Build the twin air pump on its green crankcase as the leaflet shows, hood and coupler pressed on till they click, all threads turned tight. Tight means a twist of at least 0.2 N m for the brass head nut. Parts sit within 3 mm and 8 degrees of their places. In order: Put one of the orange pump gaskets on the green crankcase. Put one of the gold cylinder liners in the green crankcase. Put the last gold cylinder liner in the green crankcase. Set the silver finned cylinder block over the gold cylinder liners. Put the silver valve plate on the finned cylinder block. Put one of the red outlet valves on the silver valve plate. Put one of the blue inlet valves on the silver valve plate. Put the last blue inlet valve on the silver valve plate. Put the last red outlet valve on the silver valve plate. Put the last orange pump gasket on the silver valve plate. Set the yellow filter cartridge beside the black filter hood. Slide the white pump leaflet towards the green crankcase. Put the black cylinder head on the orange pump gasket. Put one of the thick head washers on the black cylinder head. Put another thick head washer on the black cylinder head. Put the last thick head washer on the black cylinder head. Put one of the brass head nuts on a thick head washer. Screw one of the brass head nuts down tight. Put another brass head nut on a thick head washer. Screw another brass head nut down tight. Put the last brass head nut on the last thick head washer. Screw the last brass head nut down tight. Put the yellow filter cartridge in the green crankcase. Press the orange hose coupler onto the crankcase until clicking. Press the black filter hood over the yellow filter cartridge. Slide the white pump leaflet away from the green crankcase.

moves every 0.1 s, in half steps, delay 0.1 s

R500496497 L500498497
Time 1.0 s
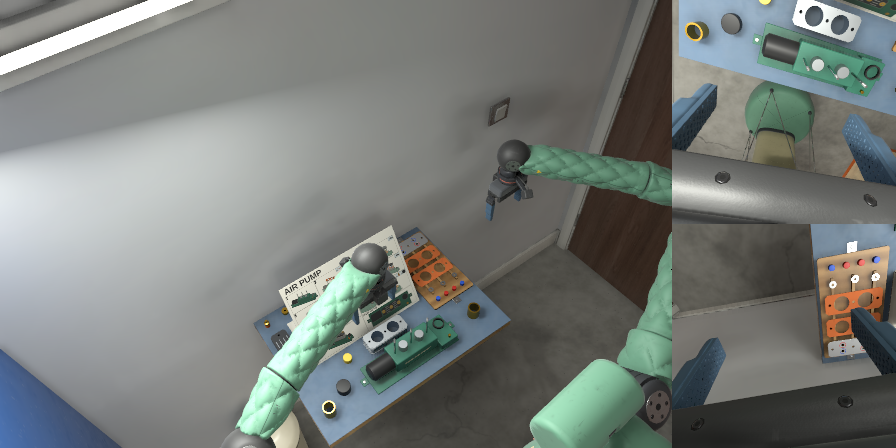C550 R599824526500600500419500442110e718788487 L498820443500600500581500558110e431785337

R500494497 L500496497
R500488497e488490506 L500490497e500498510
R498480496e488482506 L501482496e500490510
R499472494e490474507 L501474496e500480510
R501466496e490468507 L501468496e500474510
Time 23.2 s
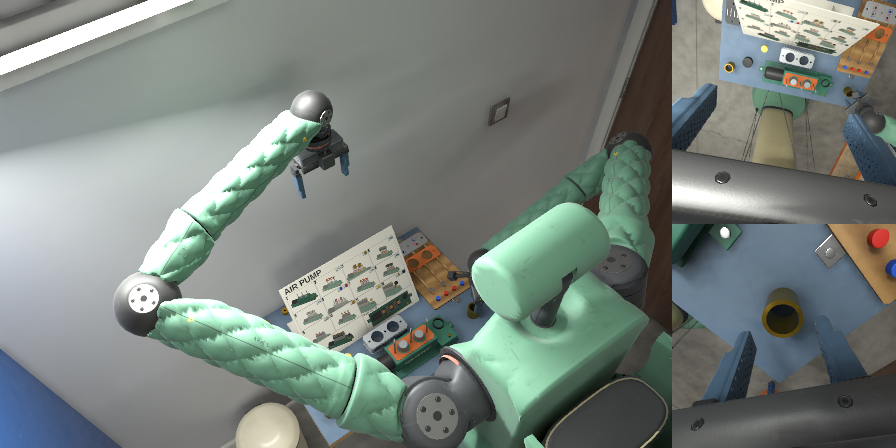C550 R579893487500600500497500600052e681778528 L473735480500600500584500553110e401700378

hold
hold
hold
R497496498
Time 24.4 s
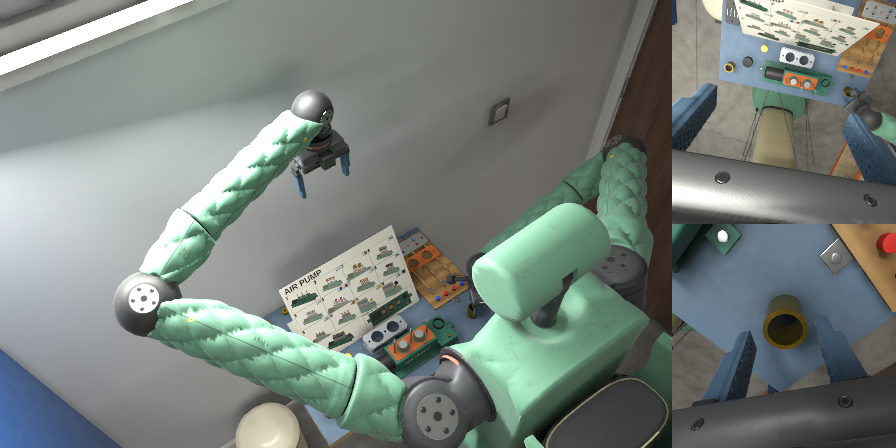C550 R578899486500600500497500600052e679780528 L474735479500600500584500553110e401700378

R499524497
hold
hold
R501496496500500500495
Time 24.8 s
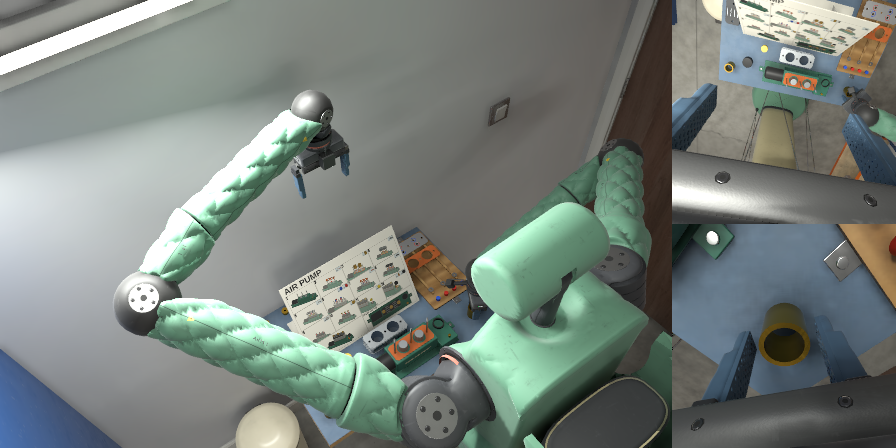C550 R578903486500600500497500600052e677783528 L474735480500600500585500553110e401700378

hold
hold
R499498497501500498495
hold
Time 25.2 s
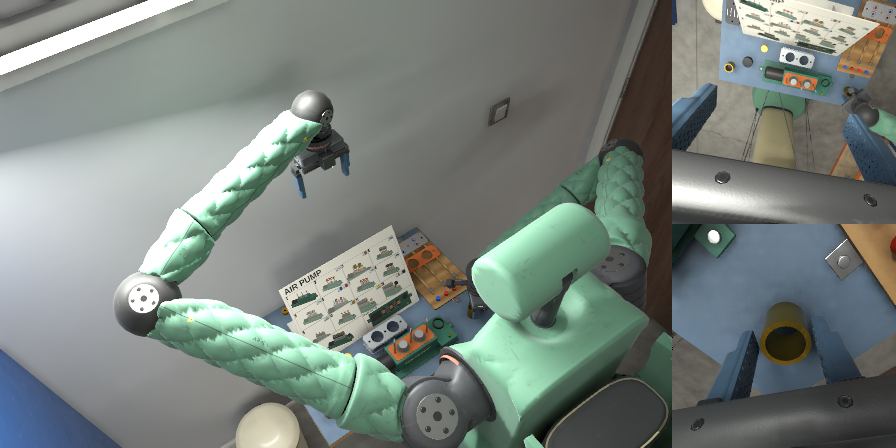C550 R578903486500600500497500600042e677783528 L474735479500600500584500553110e401700378

R499498497500500500495
hold
R501496498500500500495
hold
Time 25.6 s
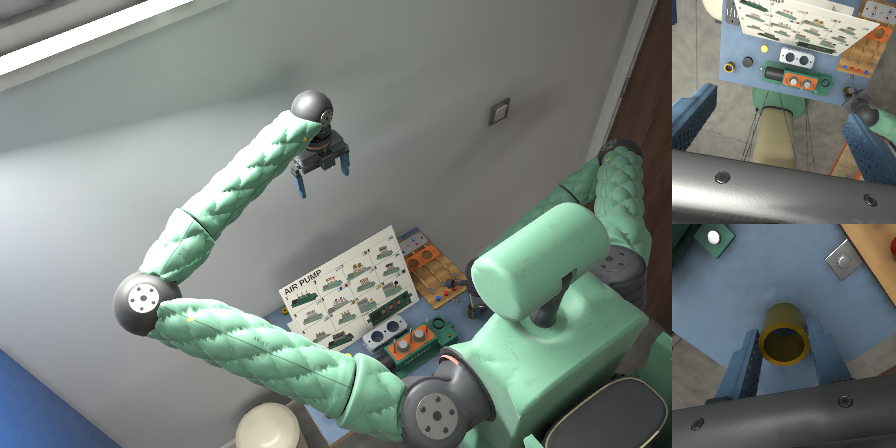C550 R578903486500600500497500600038e677784528 L474735479500600500585500553110e401700378

hold
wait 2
R499482497e491488506 L497520483500496500495
R498466496 L492544468500490500486
R488452492 L490566454500486500500
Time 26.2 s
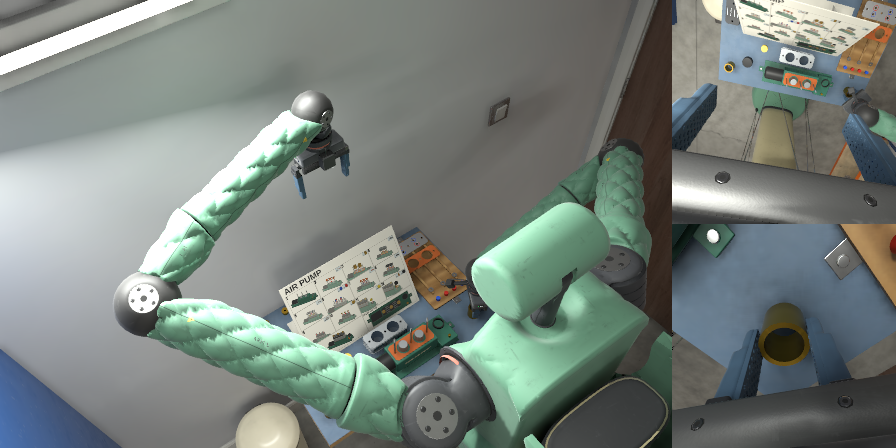C550 R578901486500600500497500600038e677781529 L474738478500600499583500555101e400702376

R480442484 L486578445500484500491e475542466
R461430476 L486588442500482500500e475542462
R448422470 L487590443500480500490e475542459
R440416464 L489596442500480500500e475552462
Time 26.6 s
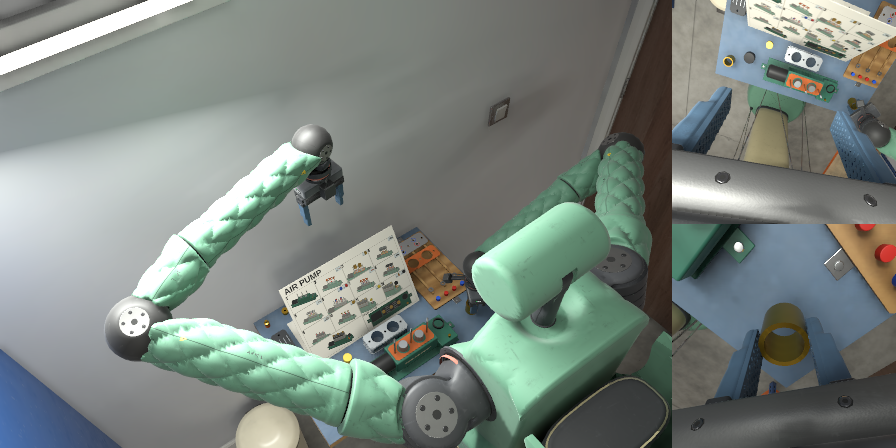C550 R574891484500600500497500600038e675779530 L471753469500600500577501563087e396708368

R436412462 L487594441500480500492e477552458
R436414462 L489592442500482500500e479552459
R433416460 L489592442501482498494e481552456
R428422456 L489590442501482498500e484550456
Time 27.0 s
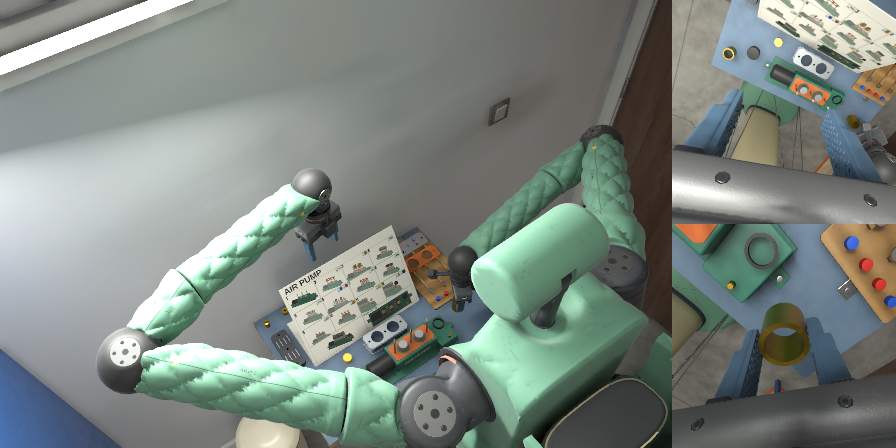C550 R560873476500600500497500600038e662775536 L469774457500600499567501574069e391718358

R425430454 L489590442500480500495e486550459
R417438451 L489594442500480500500e487554458
R415454450 L490592443500480500496e491552460
R421494452 L490590443500482500500e494550459
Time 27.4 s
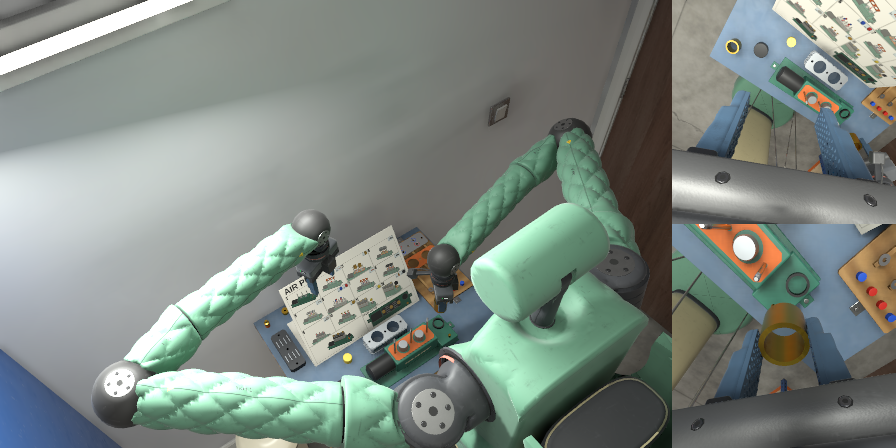C550 R544858467500600500497500600038e640772541 L466794445500600500556500583058e388728347

R431532459 L493592442500480500500e495550458
R459570475 L493594442502480501500
R487586491e475554488 L494592445502480501500
R504580498e494542491 L494590445499482502500
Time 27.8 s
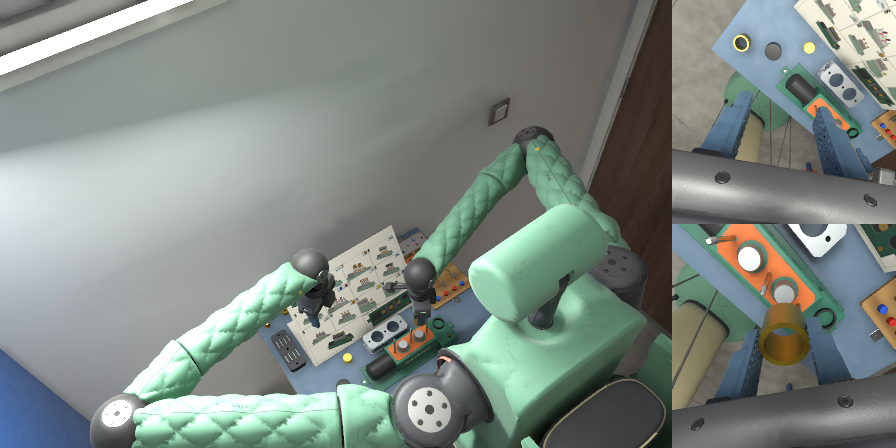C550 R529866459501600500497500600038e619781540 L463816432500600500542499591054e386741333

R507564500 L492592444499482502500
R504542501 L492592444500480500500
R503526499 L490594443500480500500
R501512498 L491598446500482500500e506540463
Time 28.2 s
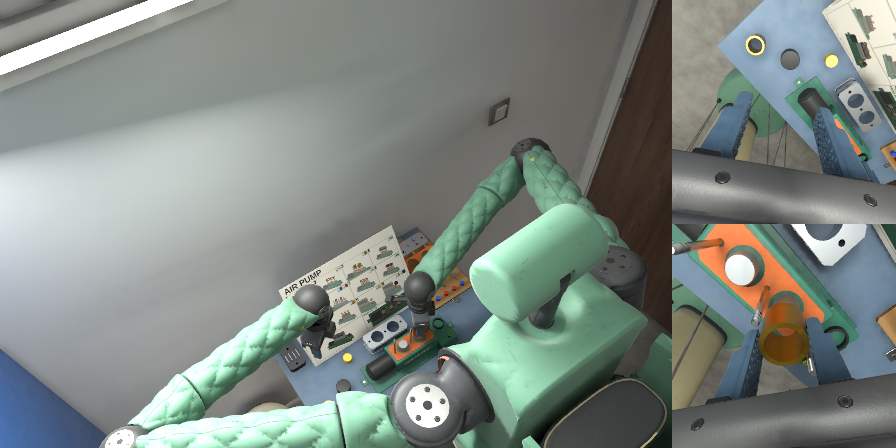C550 R530878459500600500497500600038e619786539 L461834422500600500531500595054e387749325

R503502499 L491596453500484500500e506532477
L494600459500486500500e502534482
L496600466500488500500e502536497
L498606474502492501500e499536512
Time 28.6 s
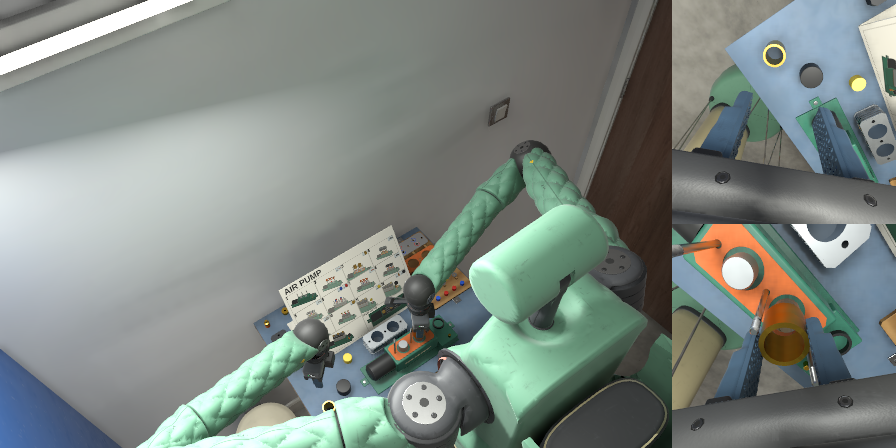C550 R529880459500600500497500600038e619788539 L459855412500600500519500598054e388757317

L500604483502494501500
L502600489500496500500
L502594494
L502578497
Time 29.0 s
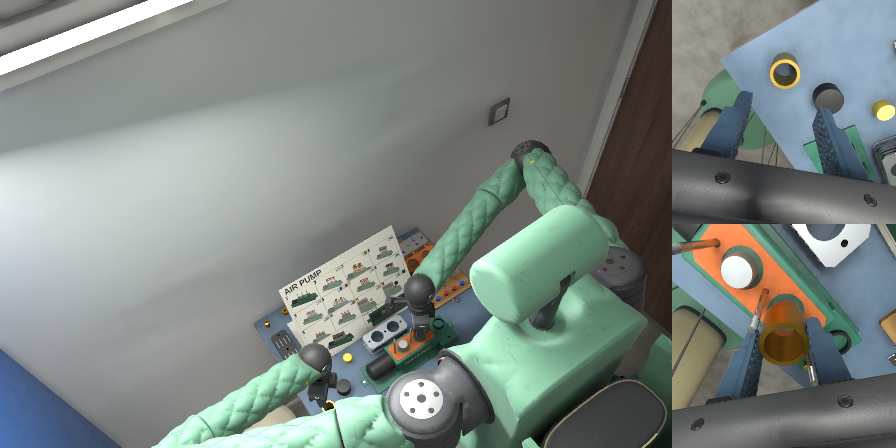C550 R530880459500600500497500600038e619788539 L458878407500600500514500599054e388765320

L502560497e503538521
L503538499e504532512
L504522498
L503508499
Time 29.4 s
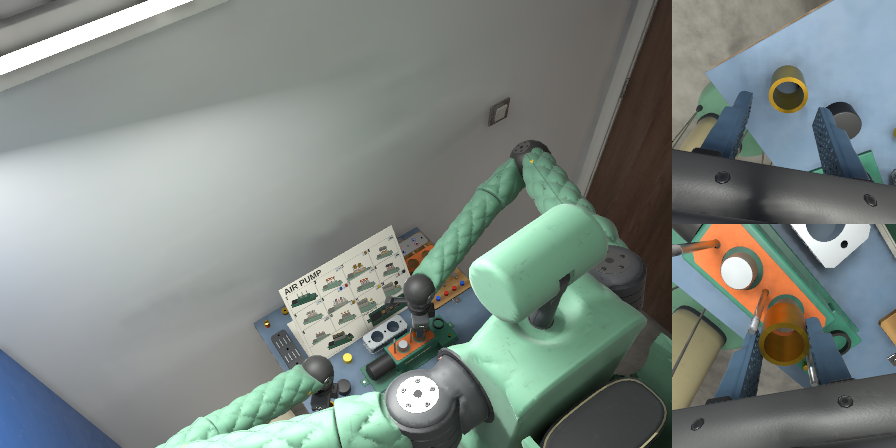C550 R530880459500600500497500600038e619787539 L458892407500600500514500599054e388773324

hold
hold
hold
hold
hold
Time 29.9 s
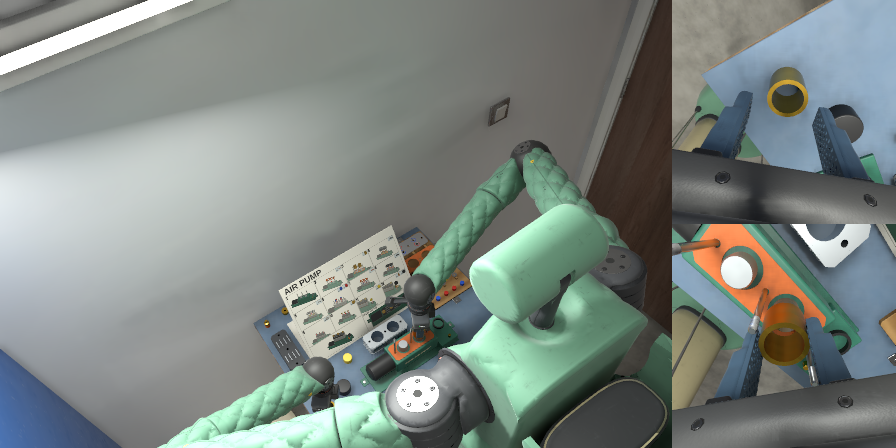C550 R530880459500600500497500600038e619788539 L458893407500600500514500599054e388774324

L504496498
R504496501 L506494499
hold
R504498501
hold
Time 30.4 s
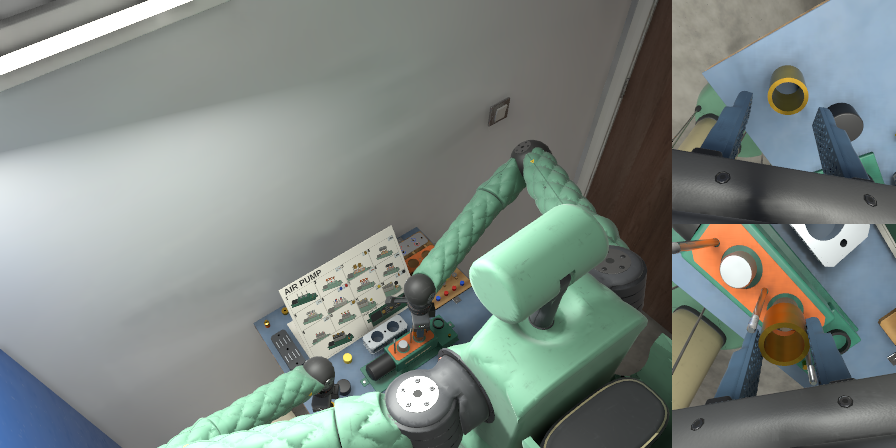C550 R530880459500600500497500600038e619787539 L458893407500600500514500599054e388774324

hold
R504502498
R504506498
R503510499
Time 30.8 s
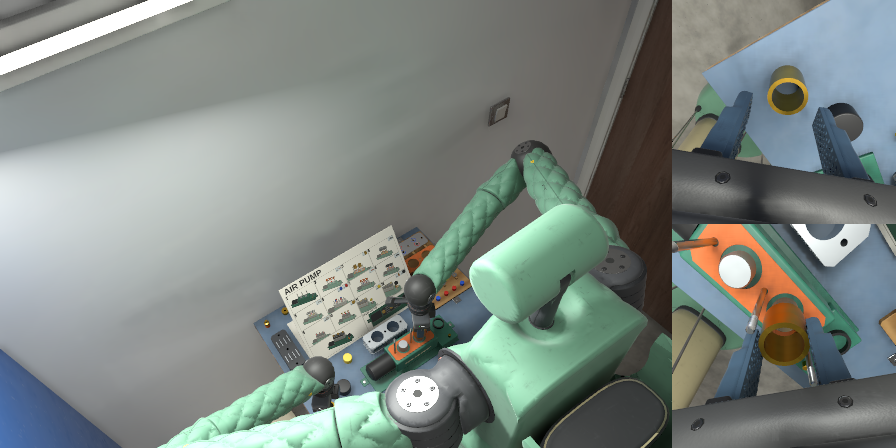C550 R530881459500600500497500600038e620788538 L458893407500600500514500599054e388774324

R503514499
R503520499
R503524499
R503518499
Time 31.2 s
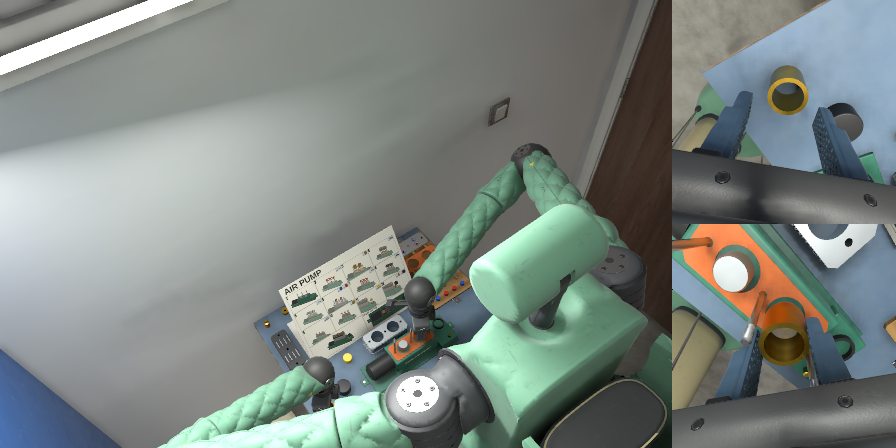C550 R530886459501600500497500600038e620791538 L458893407500600500514500599054e388774324

R503512499
hold
hold
hold
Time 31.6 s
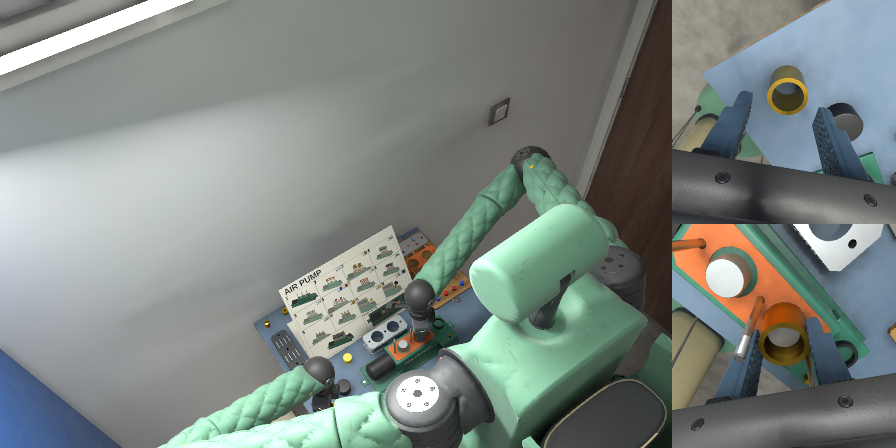C550 R530888459500600500497500600038e620792537 L458893407500600500514500599054e388774324

L504512501
L503526502
L503532502
L503530502
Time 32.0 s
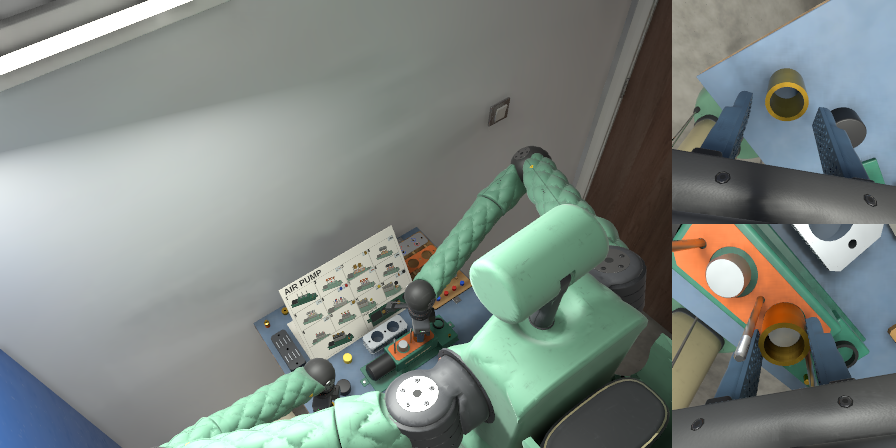C550 R530888459500600500497500600038e620792537 L458897408500600500514500599054e388775326

L503528499
L503522499
L504512498
hold
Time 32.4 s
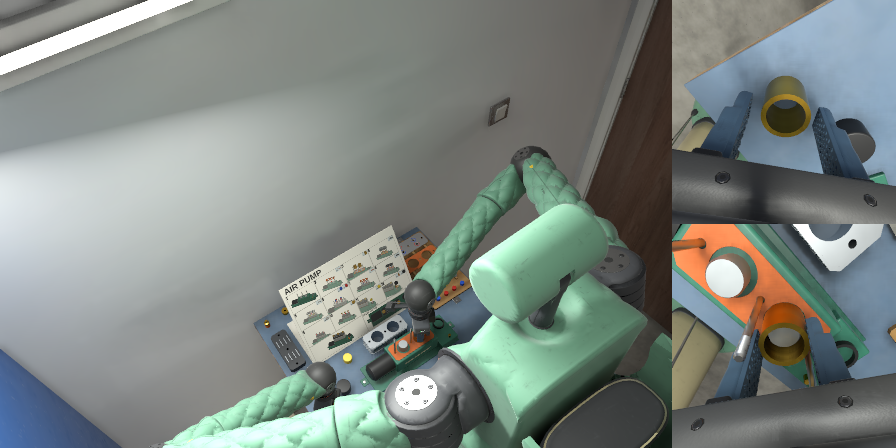C550 R530888459500600500497500600038e620792537 L458903408500600500514500599054e389778328

L503498499
L503498499499500502495
hold
hold
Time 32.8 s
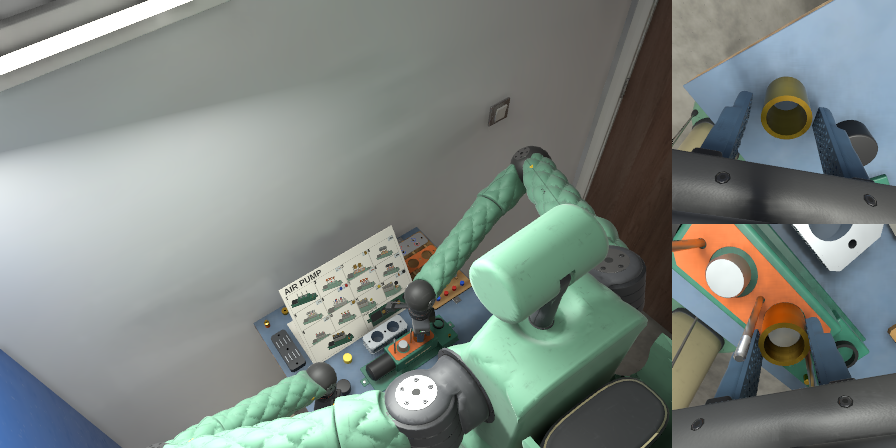C550 R530888459500600500497500600038e620792537 L458903408500600500514500599049e389779329

L503496499500500500495
hold
L503496499502500501495
hold
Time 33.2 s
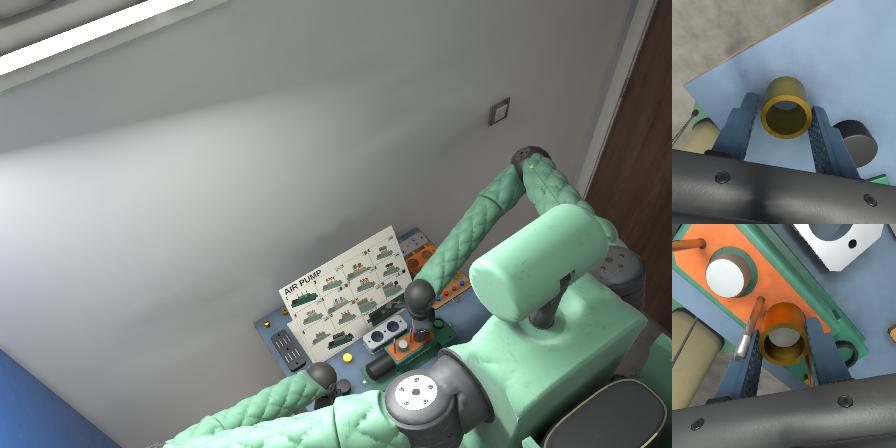C550 R530888459500600500497500600038e620792537 L458903408500600500514500599039e389779329

L503498499500500500495
hold
L503498499500500500495
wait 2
R504498498500500500511
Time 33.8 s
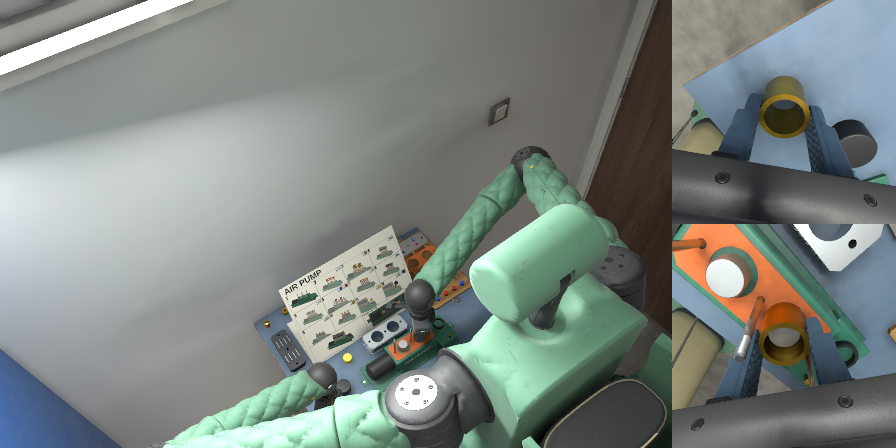C550 R530888459500600500497500600038e620792537 L458903408500600500514500599038e389779329

hold
hold
hold
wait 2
R500492500 L503490499
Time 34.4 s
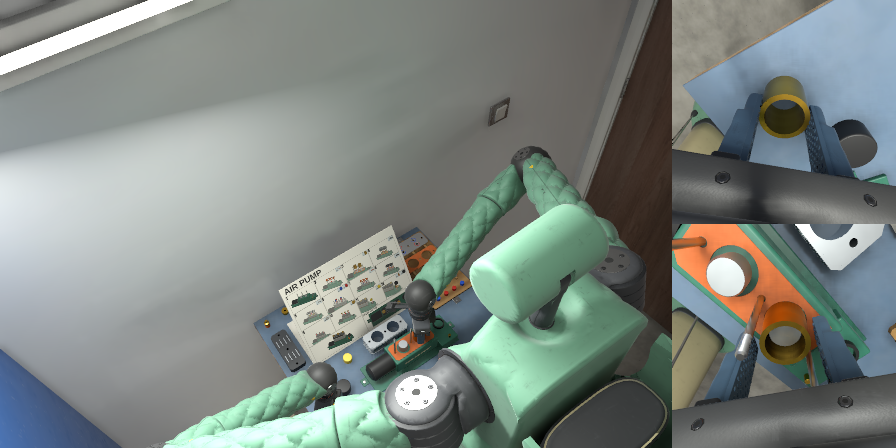C550 R530888459500600500497500600049e620792537 L458903408500600500514500599038e389779329

R501482498 L503476499
R502464501e497476508 L508462503500496500500
R504448505500498500500e498462511 L516456508500490500500e496486509
R503436521500496500500e508450513 L531452518500484500500e497492527
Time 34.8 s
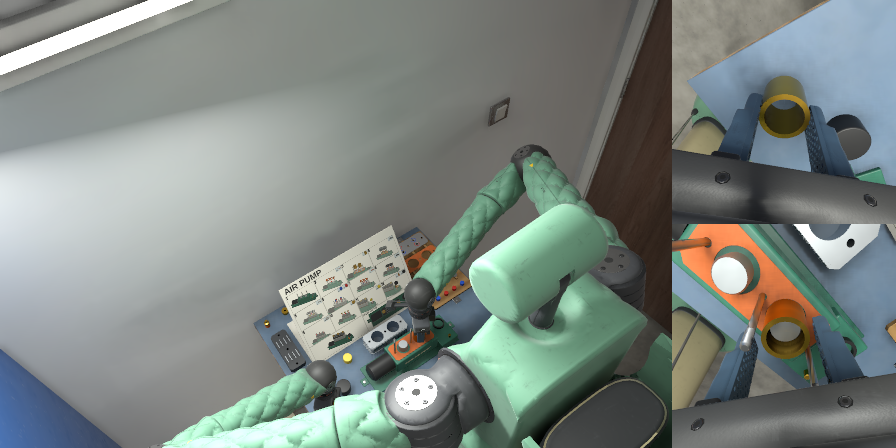C550 R530884459500600500497500600049e620790538 L459899408500600500513500599038e389777328

R503430543500492500500e523440516 L546448531500476500500e497500544
R500426568500490500504e536430515 L558446539500468500500
R499430581500486500500e544432513 L562444544500464500500
R499430588500484500506e547432510 L566442545500464500500
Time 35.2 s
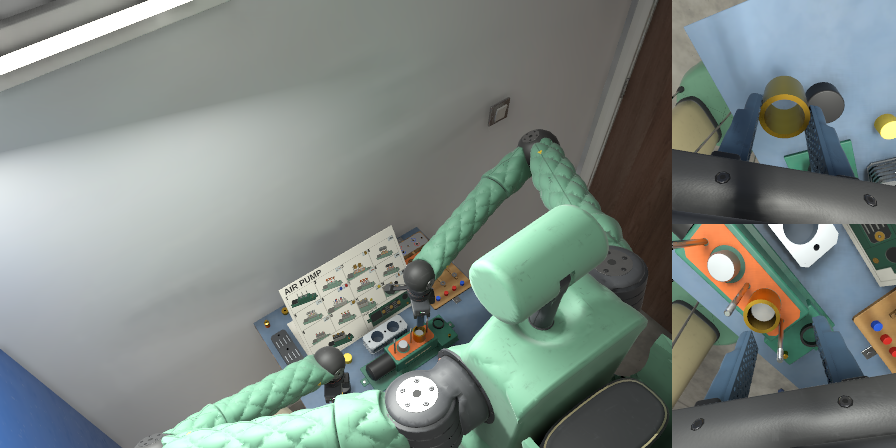C550 R530870467500600500491500600049e625778541 L467889414500600500496500600038e388777335

R499434588500484500500e546436507 L565444544500464500500
R499432591500484500500e544438503 L566442545500462500500
R499436591500484500500e539448500 L565442544500462500500
R499442598500484500504e540456498 L567442543500462500500
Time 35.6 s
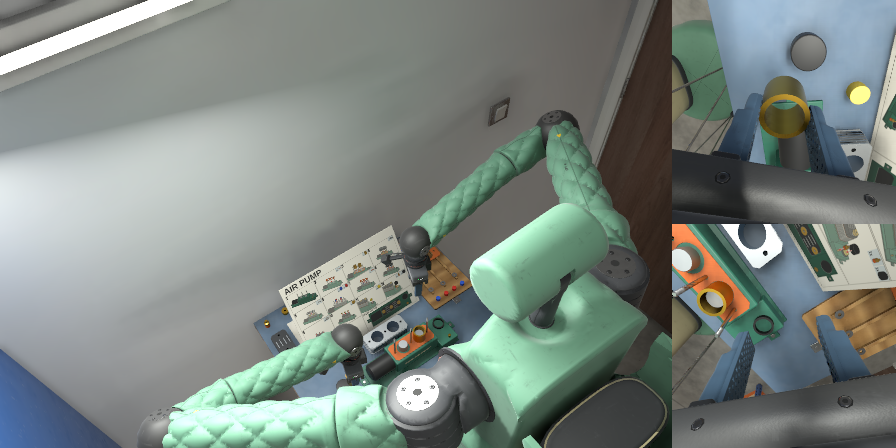C550 R529857486500600500480500598055e635764542 L480878424500600500469500595038e388780349

R499454598500484500500e533462498 L565442544500464500500
R497464604502484501500 L566442545500464500500
R498476607502484501500 L566444545500462500500
R498486610502484501500 L566442545500462500500
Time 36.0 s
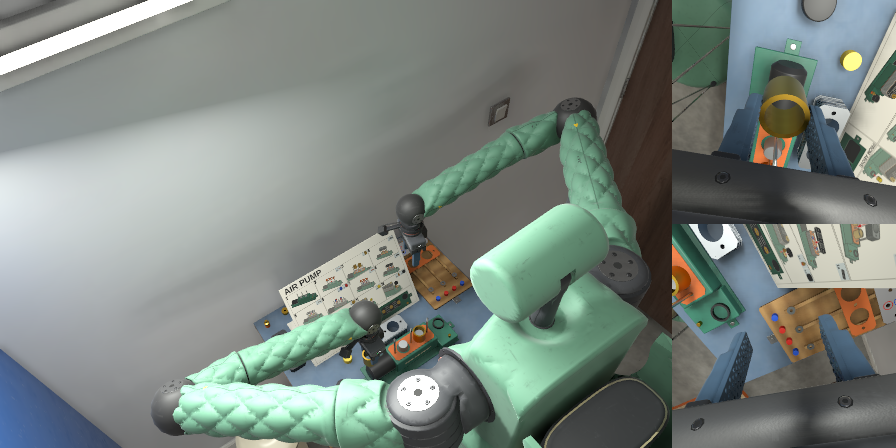C550 R528846511500600500467500594059e646754541 L495864434500600499442500581038e392784372

R498500607500484500500e503498499 L563446542500464500500e527506588
R497512609501484498500e494502501 L565454544500464500500e531508591
R497522604503484499500e489510502 L563468542500462500500e536516587
R498538600502486501500e483522503 L558502539500466500500e537532573
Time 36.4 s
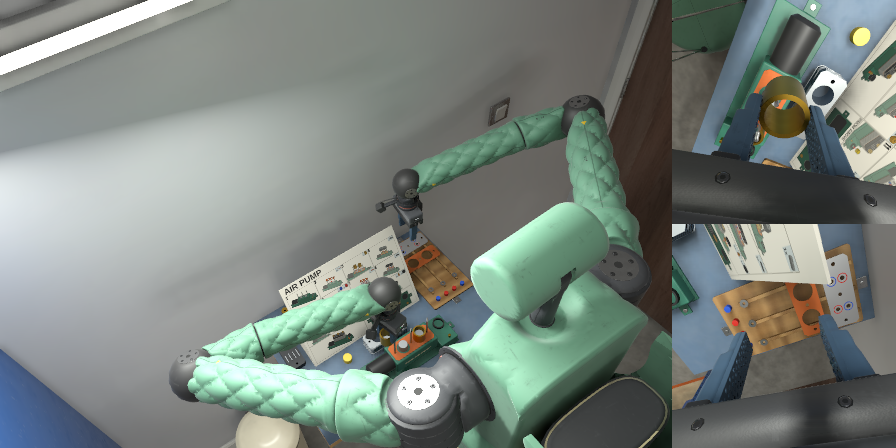C550 R527846531500600499457501590059e647753541 L507855443500600499424500565038e397785386

R496554592502486501500 L550542533502470501500e538550555
R497572573502490501500 L534574521502480501500e531560526
R497588551502492501500 L516584508501490498500e521554502
R495598528 L503578499e511540488
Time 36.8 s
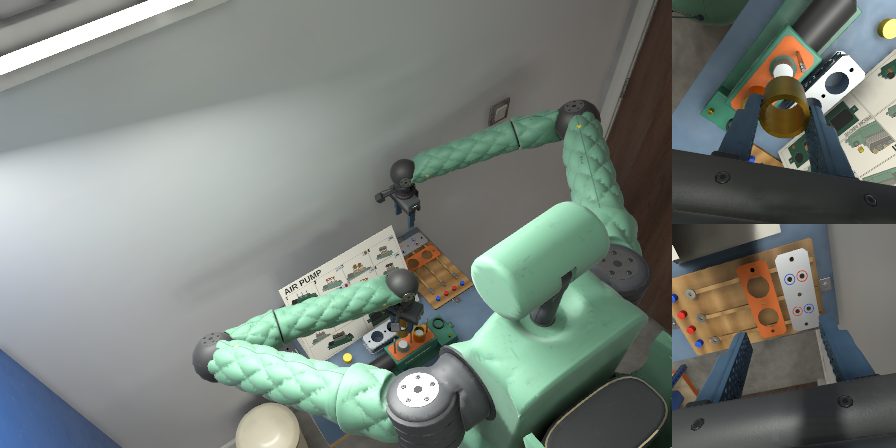C550 R527861553500600499448500586059e644760541 L518865451499600499412500547038e405798398

R498606511 L499566494e508532488
R500606500 L499548494e507522493
R501600496 L499532497
R501590496 L499518497
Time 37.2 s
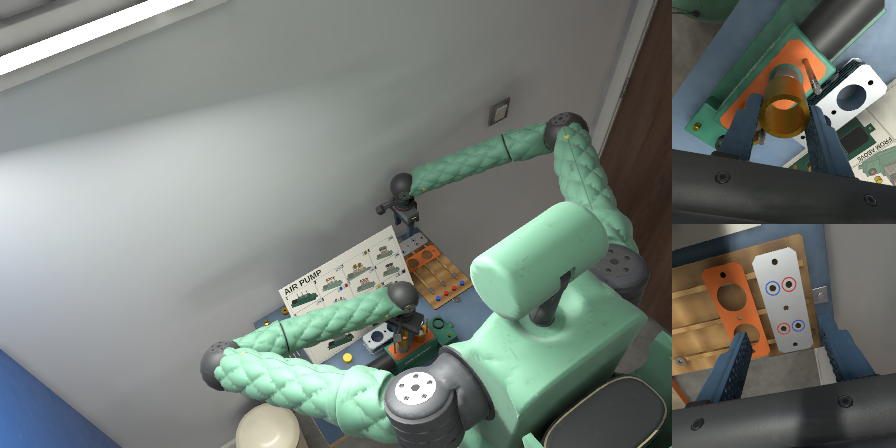C550 R526880556500600500447500585059e640769541 L518877451500600499412501547038e407803396

R499572497
R499548497500498500500 L499498497
R501530496
R501512496
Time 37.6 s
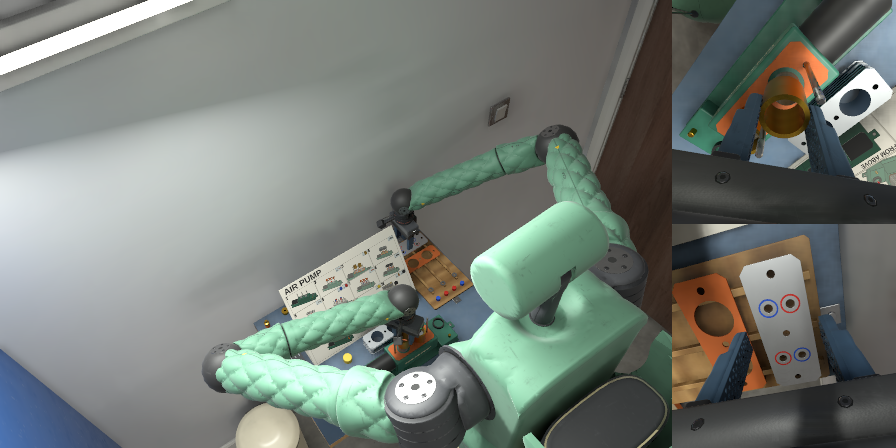C550 R526897556500600500447500585059e636778540 L517880451500600499412501547038e407804396

R499502497
hold
hold
hold
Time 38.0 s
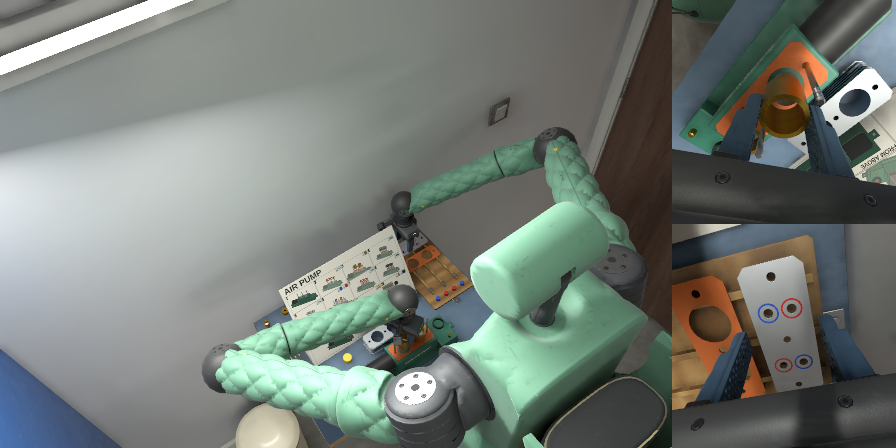C550 R526899556500600500446500584059e635779540 L517880451500600499412501547038e407804396

hold
hold
R498496496 L498498496
hold
R498496496
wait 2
L501502498
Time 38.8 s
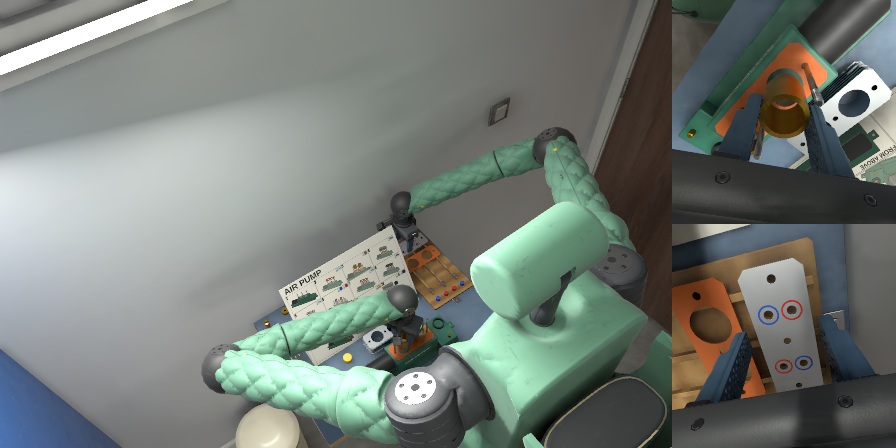C550 R526899555500600500446500584059e635779540 L517880451500600499412501547038e407804395

L501506498
L499510497
L499512497
L499518497
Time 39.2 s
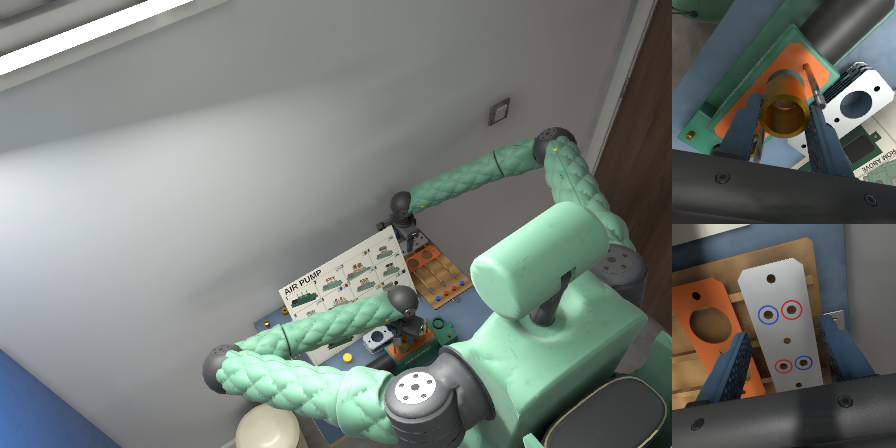C550 R526899555500600500446500584059e635779540 L517882451500600499412501547038e407805395

L499524497
L499522497
L501512496
L501504496
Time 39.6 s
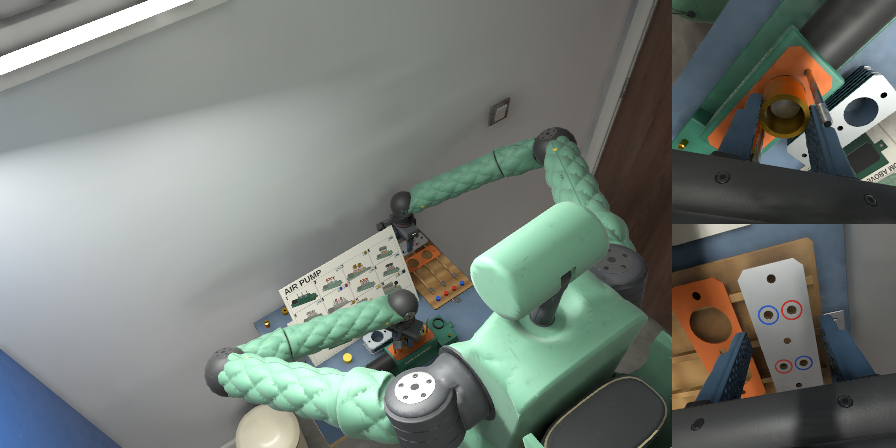C550 R526899555500600500446500584059e635779540 L517887451500600499412501547038e408807394

hold
L501498498500500500500
hold
L499500497500500500511
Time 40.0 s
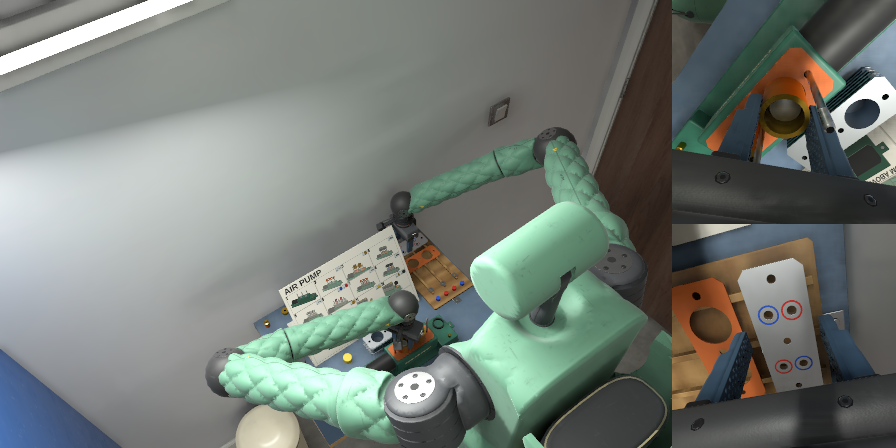C550 R526899555500600500446500584059e635779540 L517887451500600499412500547038e408808395

hold
hold
hold
L499496497
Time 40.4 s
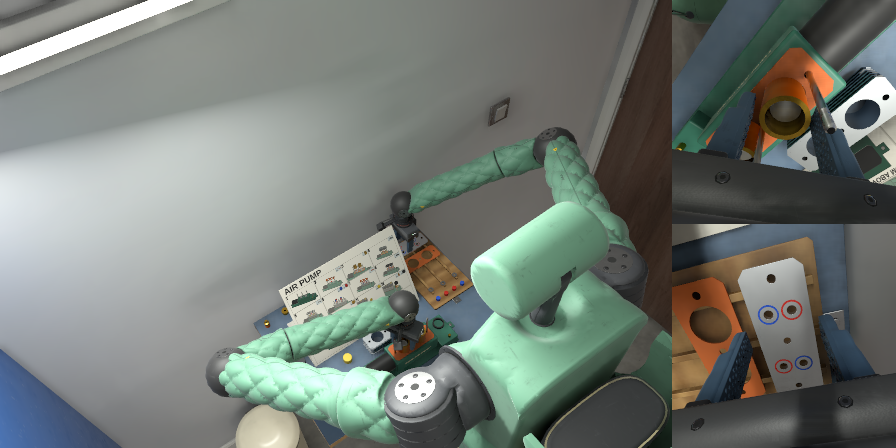C550 R526899555500600500446500584059e635779540 L517888451500600499412500547049e408808395

L499486497
L501472498
L501458498
L501446496e489470509
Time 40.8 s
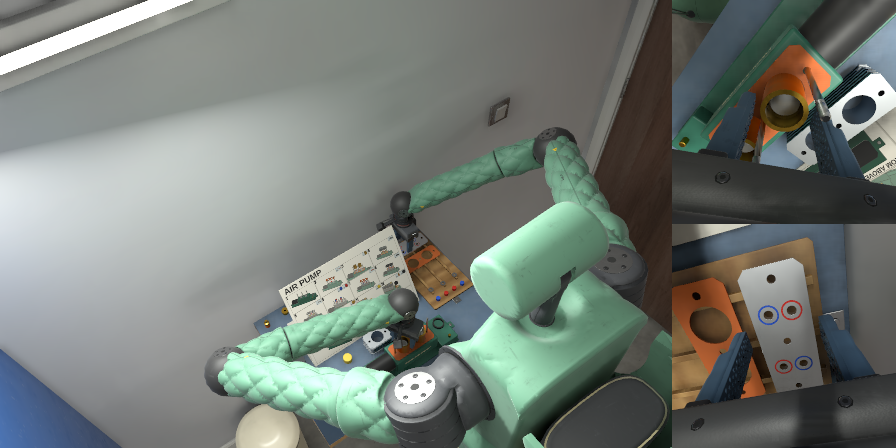C550 R526899555500600500446500584059e635779540 L517884451500600499412500547049e408807395

L497426501500502500500e487458513
L493418507500506500512e485452512
L478432526500516500500e485446512
L465462544500528500514
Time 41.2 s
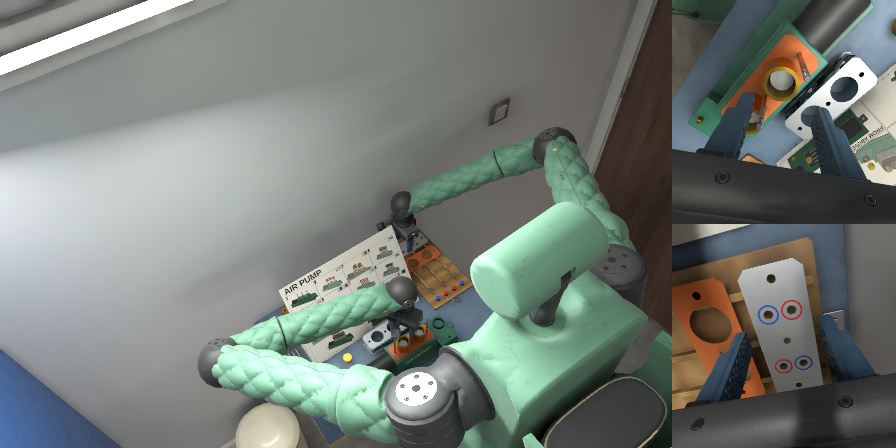C550 R526899555500600500446500584059e635779540 L516869452500600499413500550060e406799397

L461496551500536500500
L464526546500538500500
L471550536500536500500
L473562533503536499500
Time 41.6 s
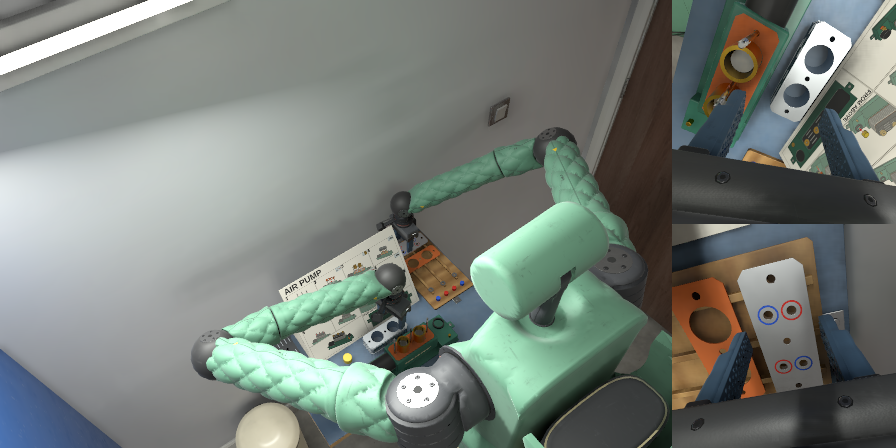C550 R526899555500600500446500584059e635779540 L509871463500600499429500570065e404792398

L478570526503532499500
L481574521502526501500e510518509
L489568512500516500500e512520511
L494554506
